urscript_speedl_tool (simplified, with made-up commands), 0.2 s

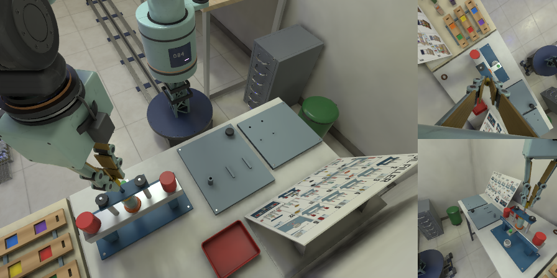R -202 464 212, 0 100 0, 17 0 99, 17. Base. Camera 764, 0 83 56, 100 0 0

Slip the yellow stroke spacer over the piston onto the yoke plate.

speedl(in_tool([0.000, 0.002, 0.026, 0.00, 0.00, 0.00]), a=5)
rq_move(240)
set_base([0.000, 0.000, 0.00])
